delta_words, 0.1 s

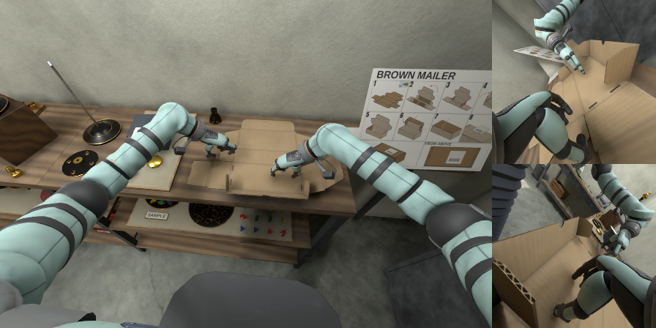R 117 564 374, 0 100 7, -100 -1 9, 34, tips 13 7 104, 13 70 105, 5 37 63. L -81 550 441, 11 99 0, -99 11 -12, 25, tips 14 -13 91, 13 -66 91, 5 -37 63. Base. Head 6 50. Camera 579, 0 80 59, 100 0 0

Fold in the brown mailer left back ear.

R right 4 down 13 tipaway 0 close 3t502501500i501496500m500500500 L down 22 away 17 tipaway 0 open 1t501500500i500500500m500500500 B500500500
